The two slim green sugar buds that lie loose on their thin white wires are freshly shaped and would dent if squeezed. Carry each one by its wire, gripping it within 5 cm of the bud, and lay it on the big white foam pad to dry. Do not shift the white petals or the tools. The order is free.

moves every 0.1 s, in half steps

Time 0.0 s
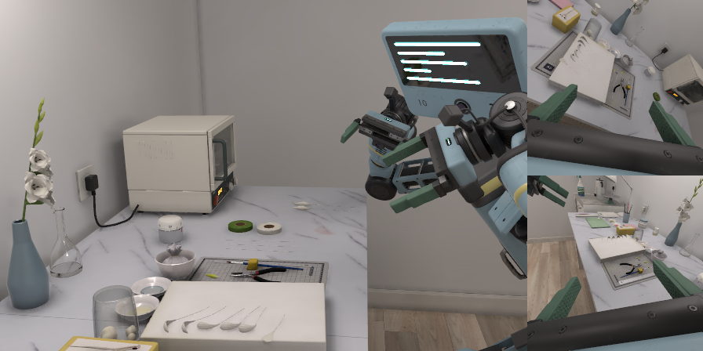C514 R559566567444528422418466547110e589611658 L553562473419551529507459591110e606584399

L500500500500500500484
L486504510494500497500
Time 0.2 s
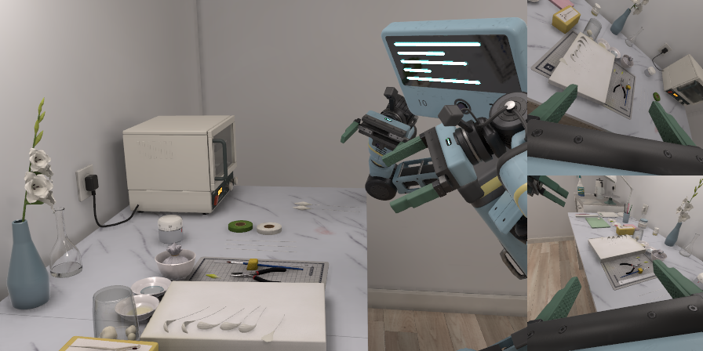C514 R559566567444528422418466547110e589611658 L552562473419551529507459591102e606584399

L466512523483498491500
L452518533478498486483e563352514
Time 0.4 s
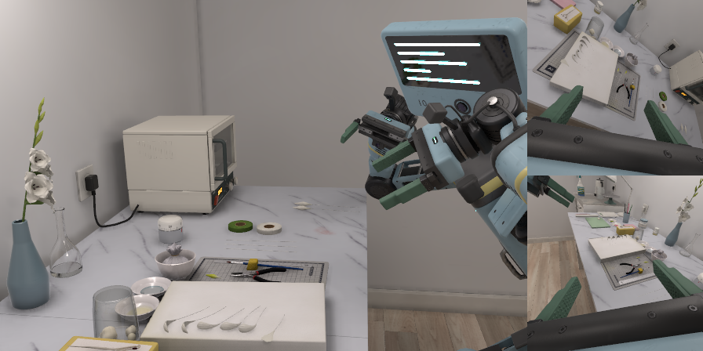C514 R559566567444528422418466547110e589611658 L548564476421556523504466594088e612574399

L447522538476500486500e540342539
L443524542474500484482e511346560
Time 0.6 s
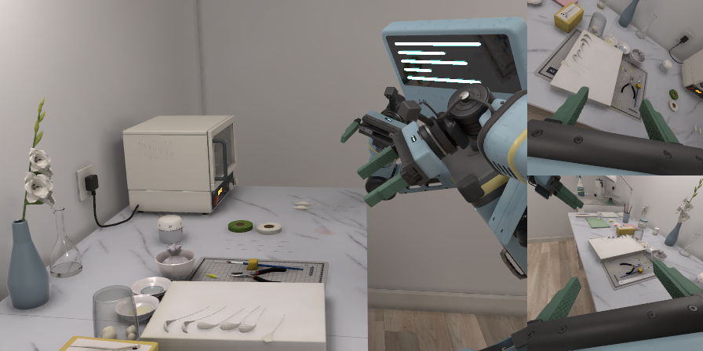C514 R559566567444528422418466547110e589611658 L542566480424563517501475597072e617556403

L438528545473500482500e479356580
L433532552473500482483
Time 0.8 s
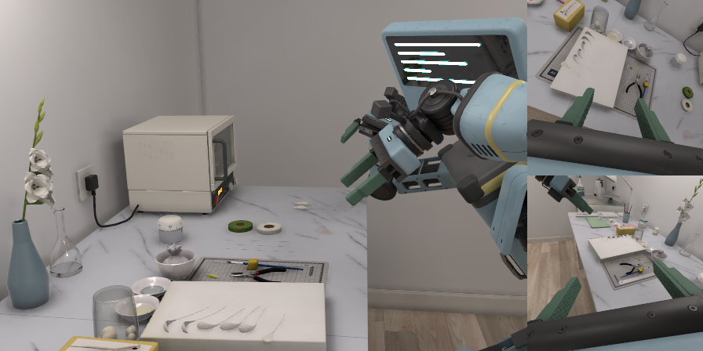C514 R559566567444528422418466547110e589611658 L535569484429570510499485599056e616540411

L429534554473500482500
L427538555473502480482e409430603
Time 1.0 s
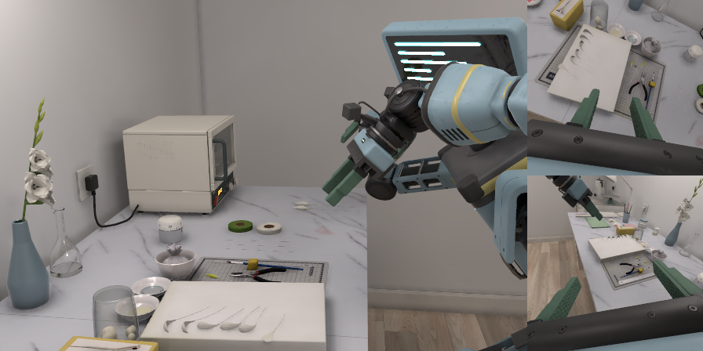C514 R559566567444528422418466547110e589611658 L527573490434575502498496600041e609528423

L427540555473504478500e387472588
L425544555477504478482e376504578
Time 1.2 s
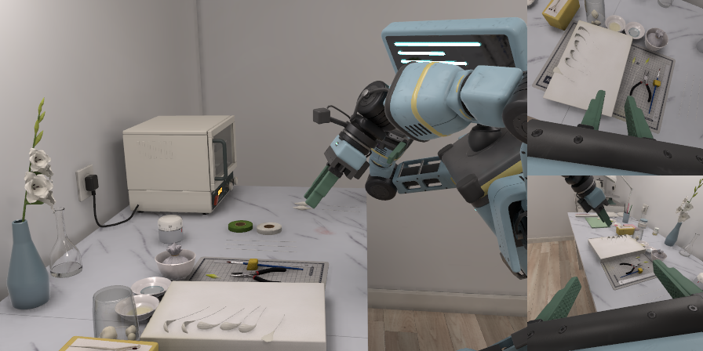C514 R559566567444528422418466547110e589611658 L519577495442581495499506600025e596524433

L427548555481506481500e380526570
L429550556482508483482e387544565
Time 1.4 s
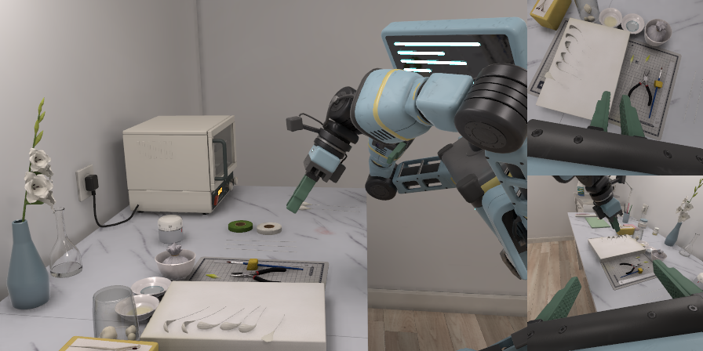C514 R559566567444528422418466547110e589611658 L511582501448585490502514599010e583526441

L429552554488510484500e396558557
L429556552494514485500e406574544
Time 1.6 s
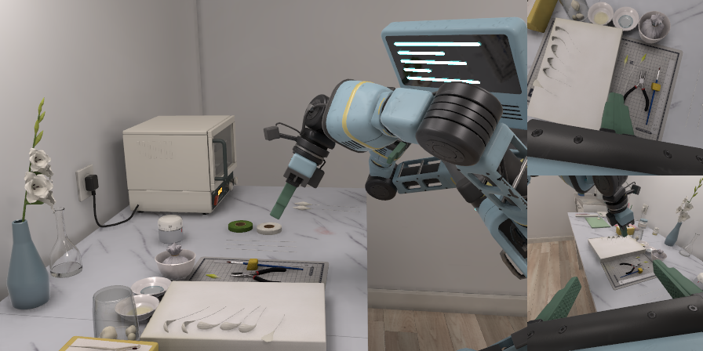C514 R559566567444528422418466547110e589611658 L503587507453587488507517598000e571533448

L434562548502520490500e419588526
L441564541509524495500e442582507
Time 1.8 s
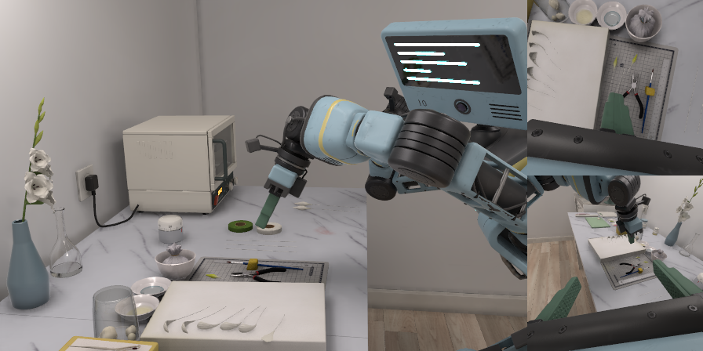C514 R559566567444528422418466547110e589611658 L496595513455589493516516597000e562542451

L453556531516526500500e467562489
L466546521521528507500e489546470
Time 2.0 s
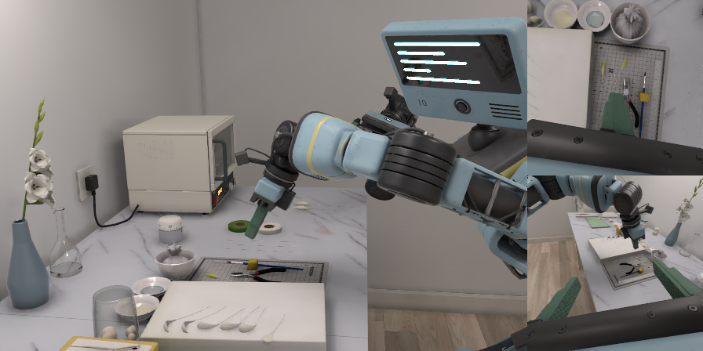C514 R559566567444528422418466547110e589611658 L491600516455589503526510596000e558549451

L476536510522526512500e499544457
L485530506520522511500e505536456
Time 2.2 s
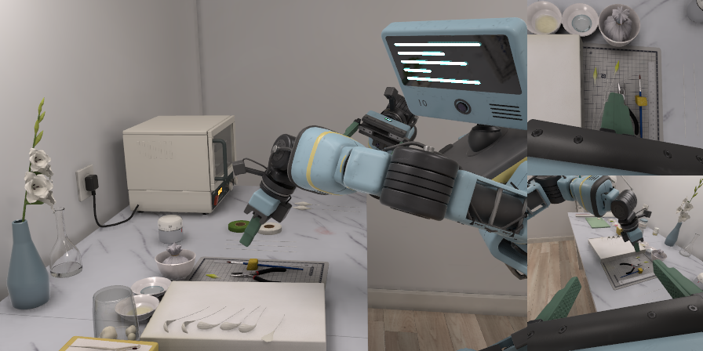C514 R559566567444528422418466547110e589611658 L489604517452587515534503594000e558554447

L493516503513514506500e504522472
hold
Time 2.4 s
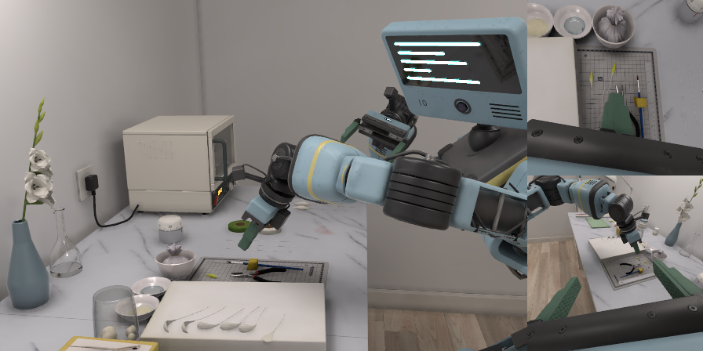C514 R559566567444528422418466547110e589611658 L488606517451585520538500592000e558557443

L502500500502500500500
L500498500
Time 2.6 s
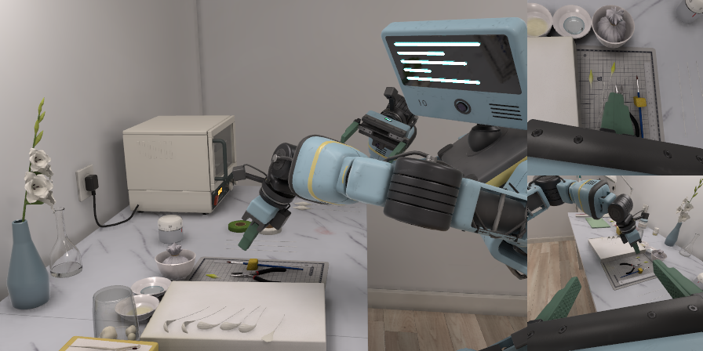C514 R559566567444528422418466547110e589611658 L488606517451585520538500592000e558557443

L496502499500500500510
L482510499500502500509
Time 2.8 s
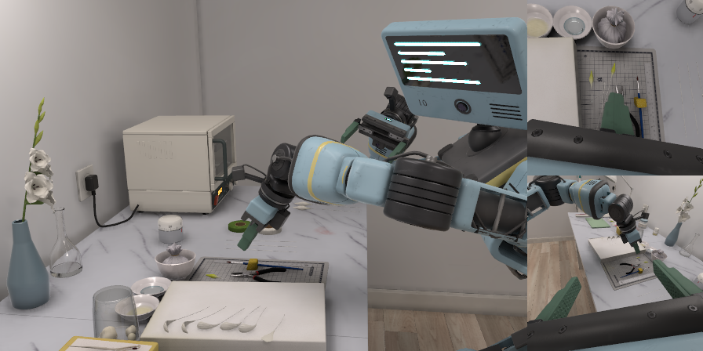C514 R559566567444528422418466547110e589611658 L488606517451585520538500592000e558557443

L470522499
L462534500500502500500
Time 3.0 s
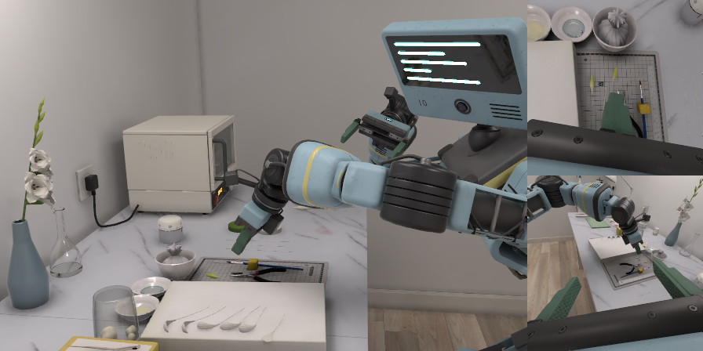C514 R559566567444528422418466547110e589611658 L484609517452585521539500592000e557558444

L463542504
L471546506500502502500
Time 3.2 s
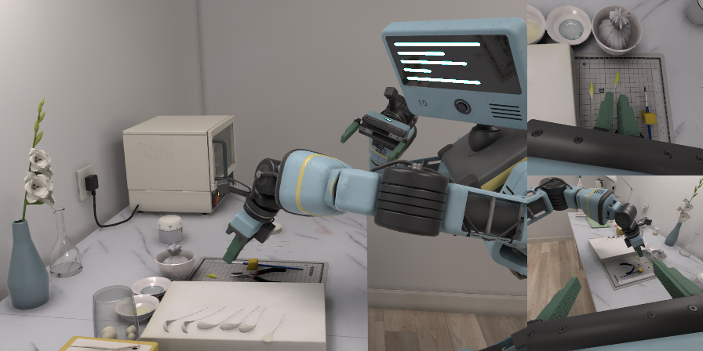C514 R559566567444528422418466547110e589611658 L480614517452585521540500592008e555561446

L479546507
L485538504
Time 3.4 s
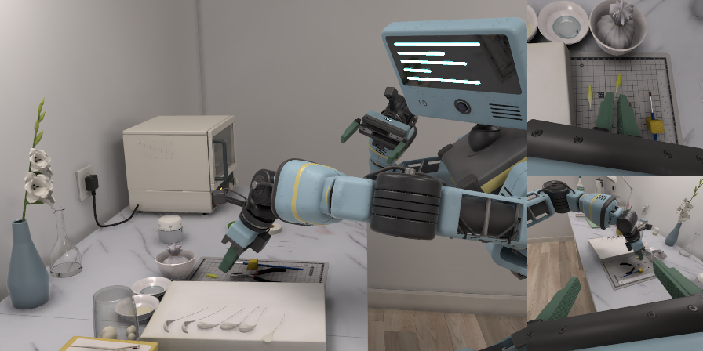C514 R559566567444528422418466547110e589611658 L478619518451585521540500591008e553563448

L491530503
L495524503
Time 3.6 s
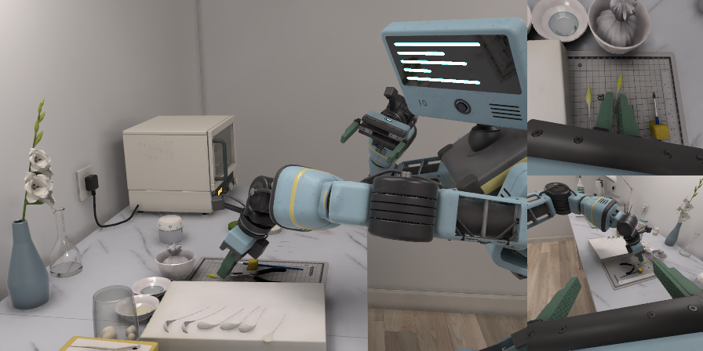C514 R559566567444528422418466547110e589611658 L477622518451585521540500591008e553564449

L498516502
L498506502
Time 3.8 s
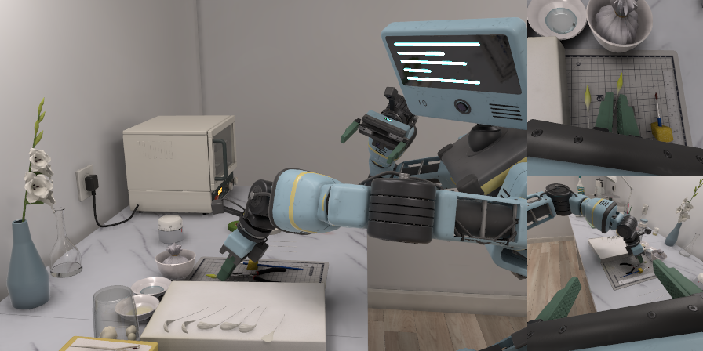C514 R559566567444528422418466547110e589611658 L477623518451585521540500591008e552565449

hold
L500500500
hold
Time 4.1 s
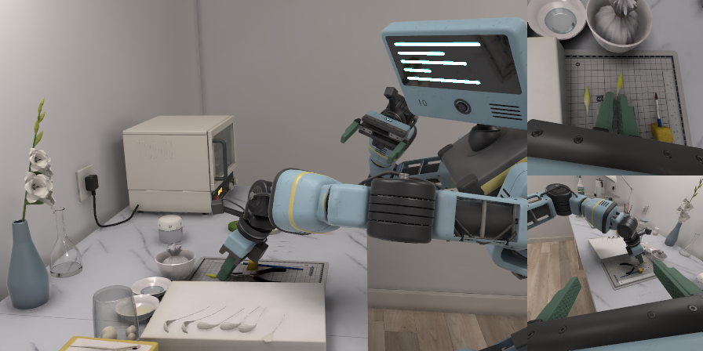C514 R559566567444528422418466547110e589611658 L477623519451585521540500591008e552565450

L500500498500500498497
hold
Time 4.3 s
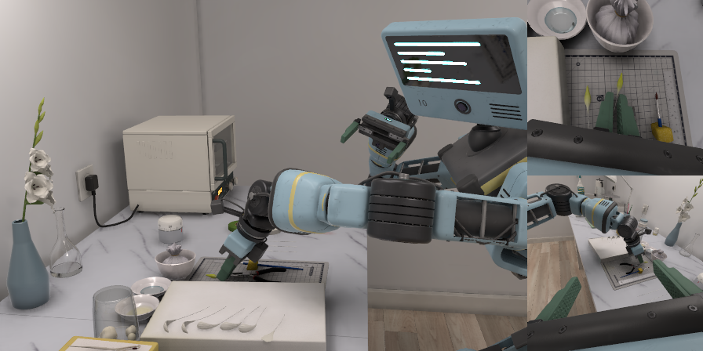C514 R559566567444528422418466547110e589611658 L477623518452585521540500591001e552565449

hold
hold
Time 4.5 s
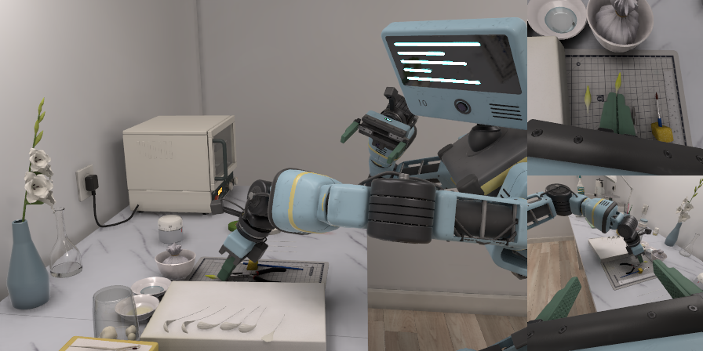C514 R559566567444528422418466547110e589611658 L477623518452585521540500591001e552565449

L500498500
L500492500
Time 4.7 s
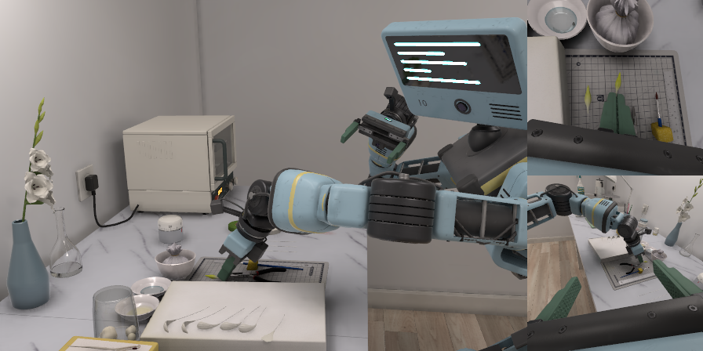C514 R559566567444528422418466547110e589611658 L477623518452585521540500591001e552565449

L500482500
L500470500
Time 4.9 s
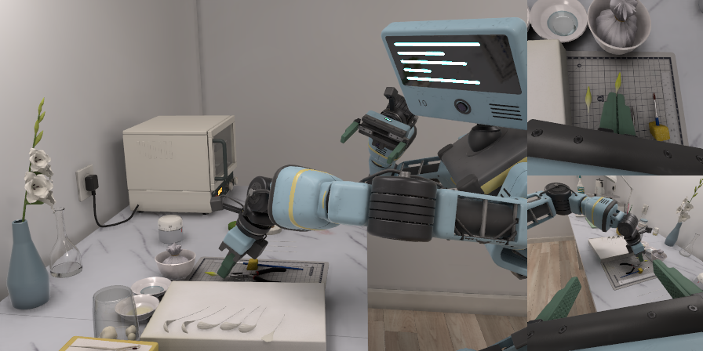C514 R559566567444528422418466547110e589611658 L477620518452585522540500592001e552565449

L500464500
L500464500
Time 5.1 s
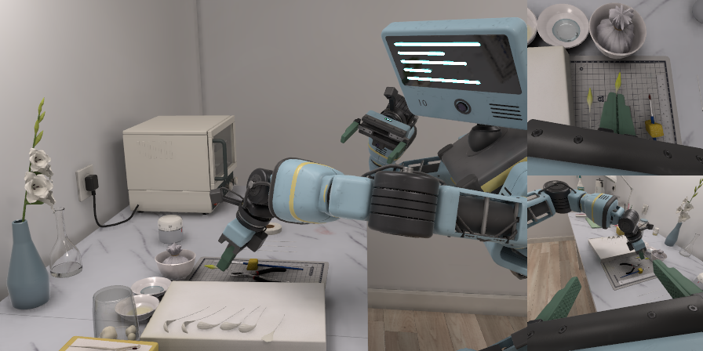C514 R559566567444528422418466547110e589611658 L477616518452585522540500591001e553563449

L498470502e502498498
L500482502e500500500
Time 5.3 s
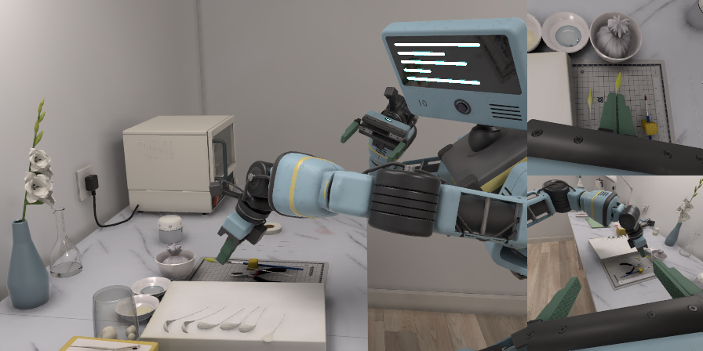C514 R559566567444528422418466547110e589611658 L477613519452585522540500591001e553562450

hold
hold
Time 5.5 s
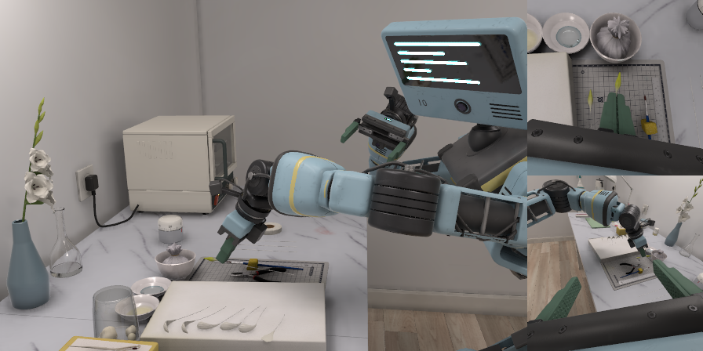C514 R559566567444528422418466547110e589611658 L477613519452585522540500591001e553562449

hold
L497494483500494502500
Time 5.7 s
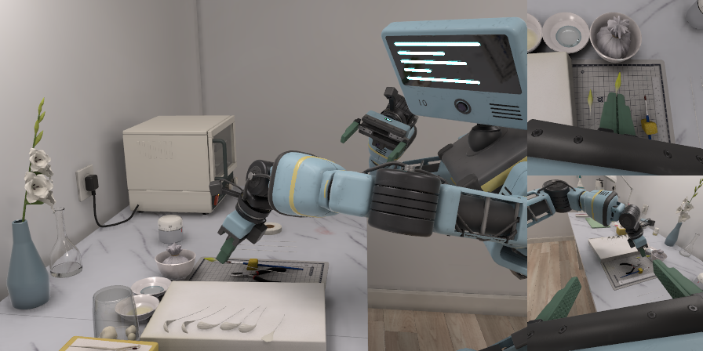C514 R559566567444528422418466547110e589611658 L477613518452585521540500592001e553562450

L495488465500488502500
L496486451500484500500
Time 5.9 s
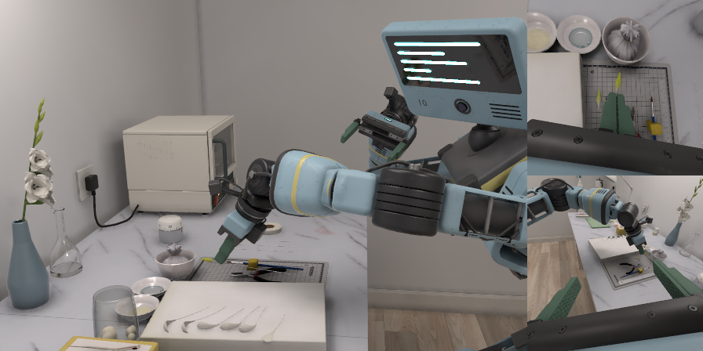C514 R559566567444528422418466547110e589611658 L476611514450585519535500594001e554561448

L495488443500482498500
L492488434500478500500
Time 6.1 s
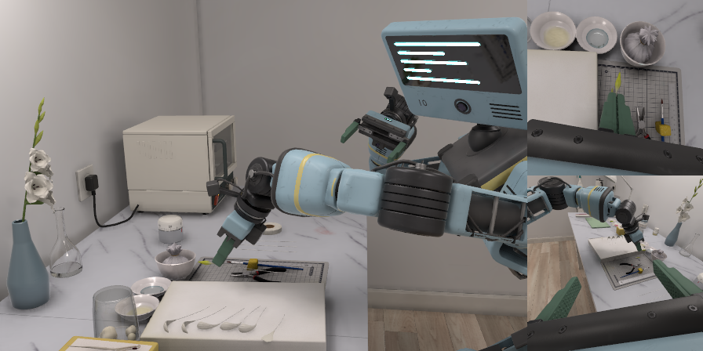C514 R559566567444528422418466547110e589611658 L475610507449585515528500596001e556560445

L493492428500476500500
L495498428500476500500
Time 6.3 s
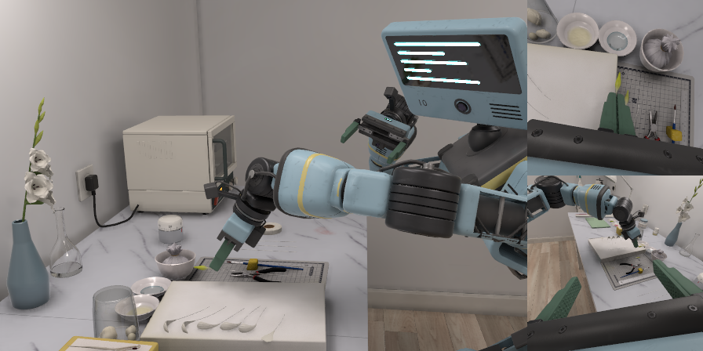C514 R559566567444528422418466547110e589611658 L475609499448585510519500598001e558560441

L494504432498478500500
L495512443498484500500e512510476
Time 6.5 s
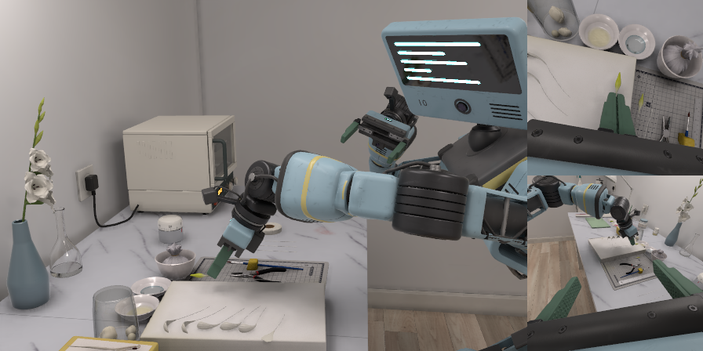C514 R559566567444528422418466547110e589611658 L474610492447585506511500599001e560560439

L495516453500490500500e510514477
L497522467e507516481
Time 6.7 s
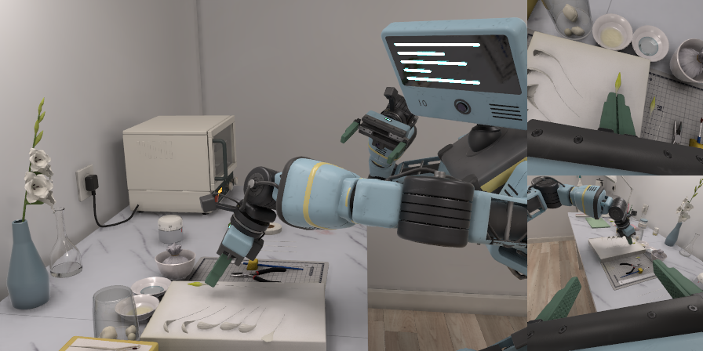C514 R559566567444528422418466547110e589611658 L474612487447585504508500600001e561561436

L499522482
L499520492
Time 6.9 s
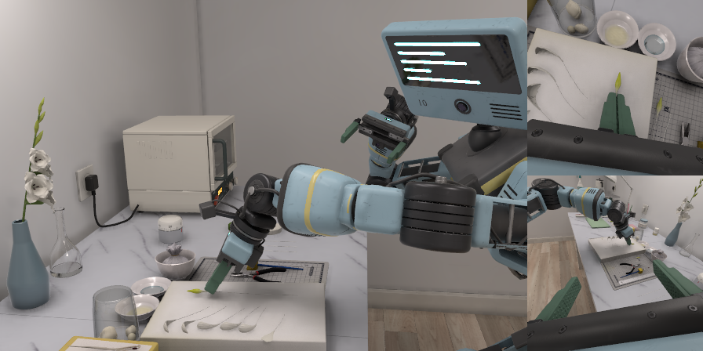C514 R559566567444528422418466547110e589611658 L474615486447585505508500600001e561563434

L499514496500500500508
hold
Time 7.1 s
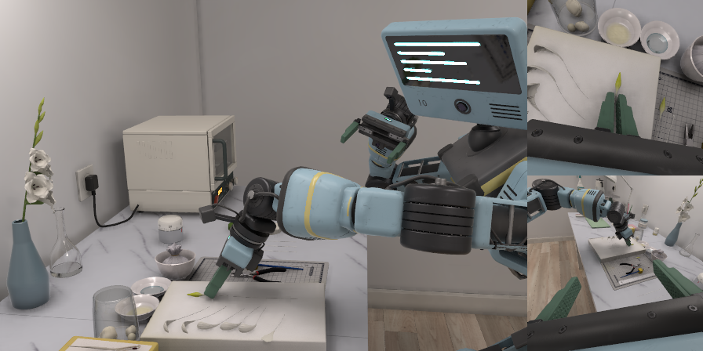C514 R559566567444528422418466547110e589611658 L474616485447585505508500600007e561563434

hold
hold
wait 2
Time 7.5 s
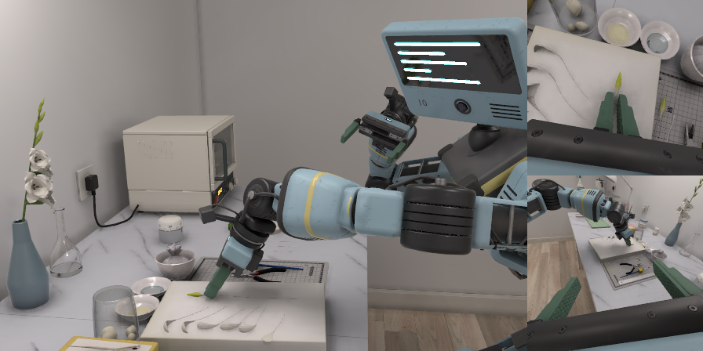C514 R559566567444528422418466547110e589611658 L474616485447585505508500600007e561563434

L501488504
L505474509
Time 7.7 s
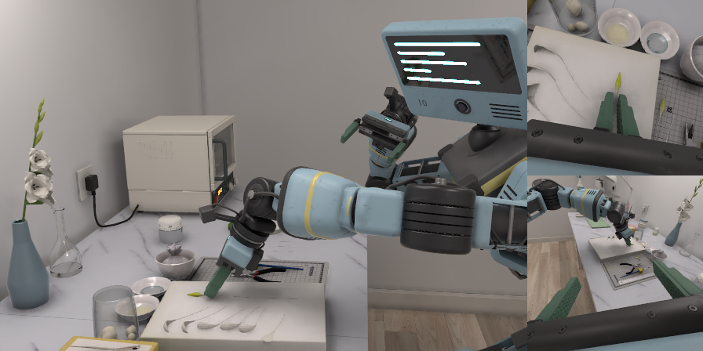C514 R559566567444528422418466547110e589611658 L474615486447585505508500600007e561563434

L515464521500502500500
L525466534500504500497
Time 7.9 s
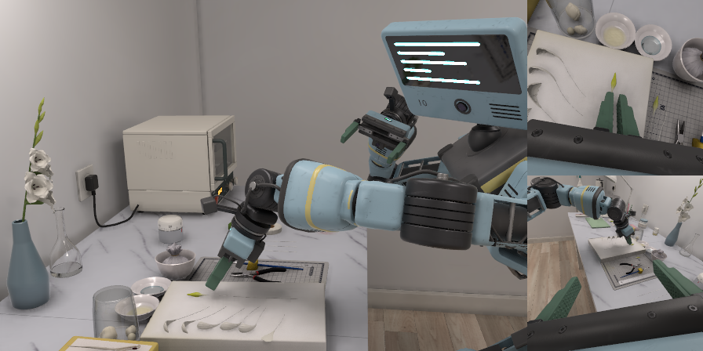C514 R559566567444528422418466547110e589611658 L475611488447585505509500600007e562561435

L537476550500506500500
L543486559498506498500
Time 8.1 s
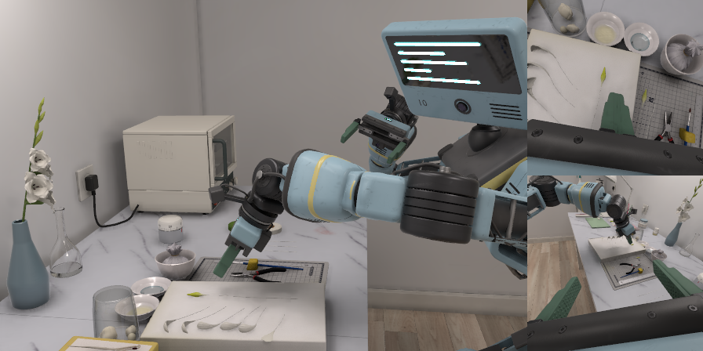C514 R559566567444528422418466547110e589611658 L479608493447585506511500599000e562559436

L543498561498508498500
L540508557500508498500
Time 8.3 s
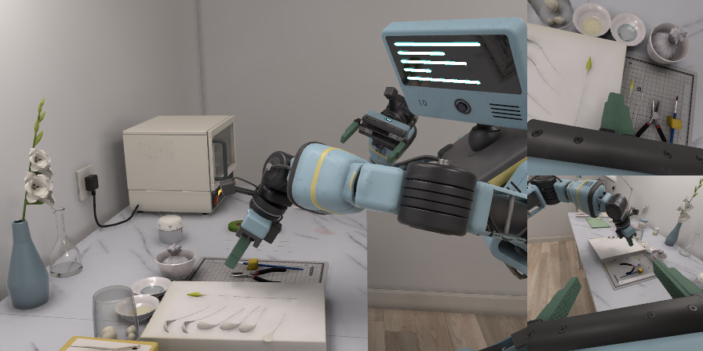C514 R559566567444528422418466547110e589611658 L484608500448585507514500599000e561557438

L532512541e492502511
L522510530500504500500
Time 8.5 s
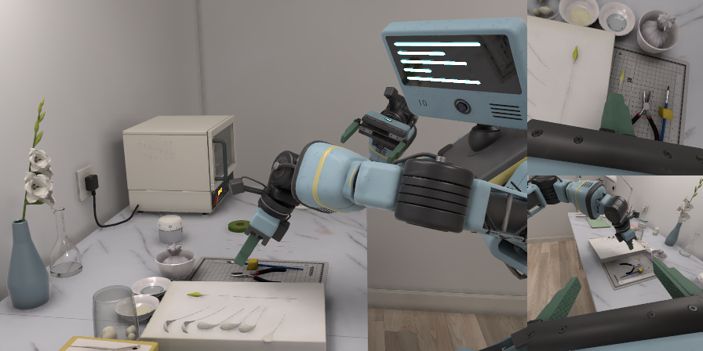C514 R559566567444528422418466547110e589611658 L487609504448585508515500599000e561557439

L512508516
hold
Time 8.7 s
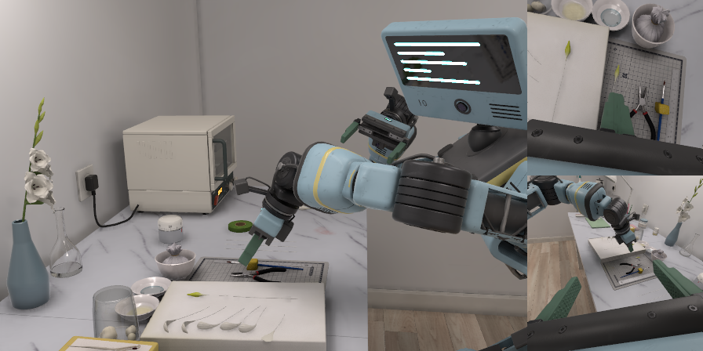C514 R559566567444528422418466547110e589611658 L489610506448585508517501599000e560557439

hold
hold
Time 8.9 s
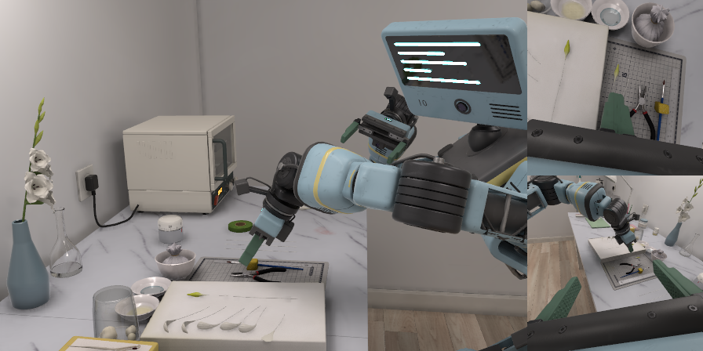C514 R559566567444528422418466547110e589611658 L489610507448585508517500599000e560557439

L488510500500500500509
L475520502500502498500
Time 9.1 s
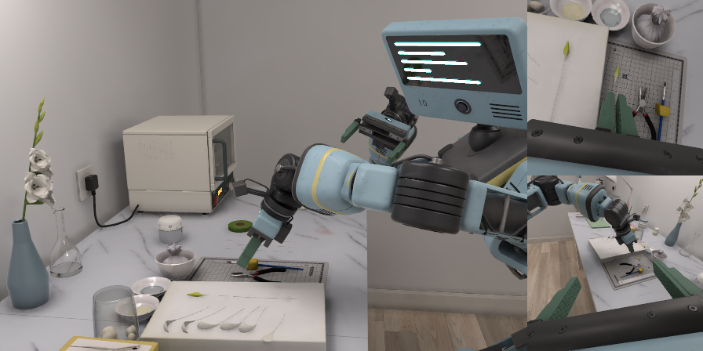C514 R559566567444528422418466547110e589611658 L487611507448585508517500599008e560557440

L471528504
L475534504502502500500
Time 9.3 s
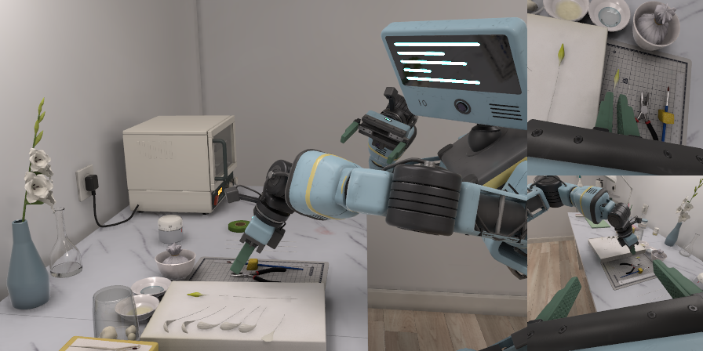C514 R559566567444528422418466547110e589611658 L484615507449586509518500598008e558559442

L482534501
L486534500
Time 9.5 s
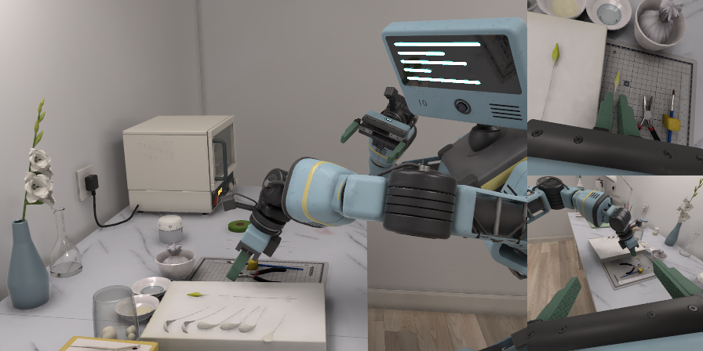C514 R559566567444528422418466547110e589611658 L482618507449585510518499598008e557561442

L490528502
L493524503
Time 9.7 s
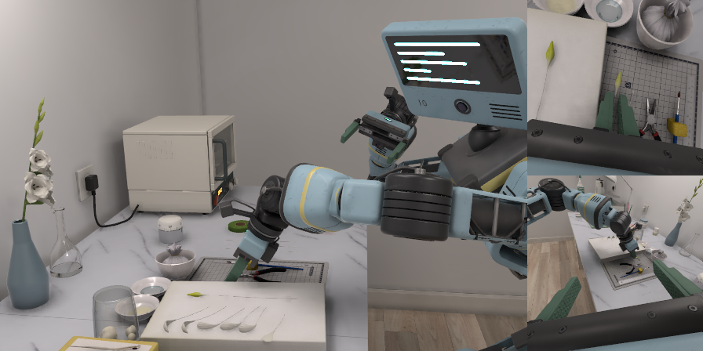C514 R559566567444528422418466547110e589611658 L481621507449585510518500598008e556562443

L498516502
L498512500
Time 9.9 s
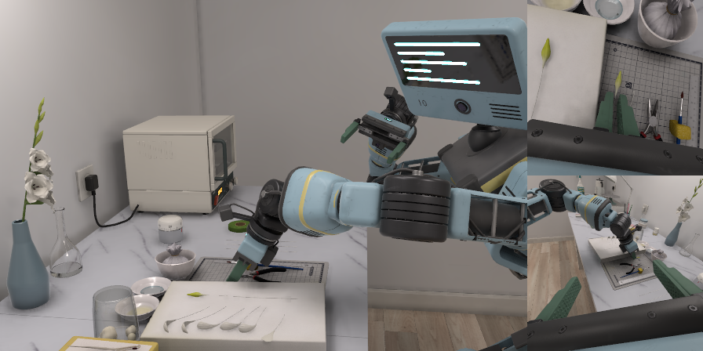C514 R559566567444528422418466547110e589611658 L481623507449585510518499598008e556563443

hold
hold
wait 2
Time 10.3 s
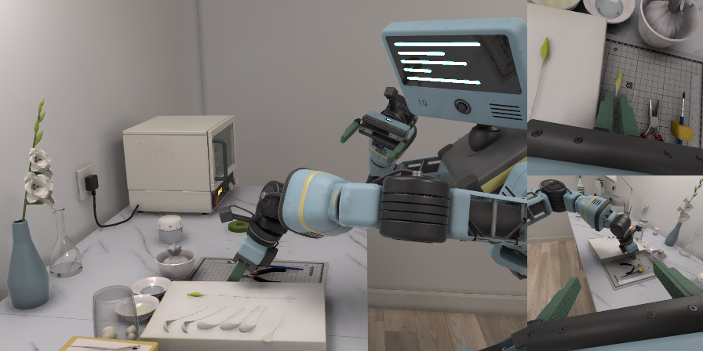C514 R559566567444528422418466547110e589611658 L481623507449585510518499598008e556563444

hold
L500498500
hold
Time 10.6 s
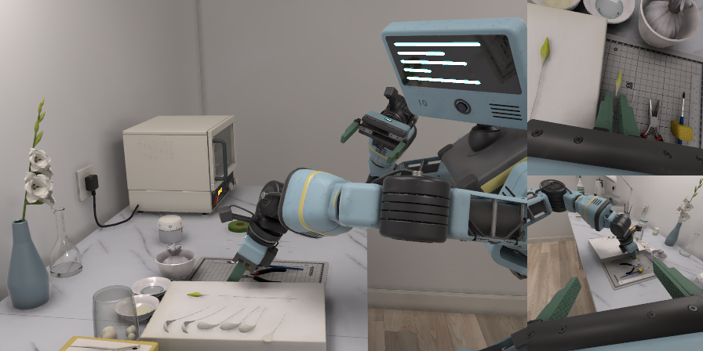C514 R559566567444528422418466547110e589611658 L481623507449585510518499598008e556563444

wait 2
L500500500500500500497
hold
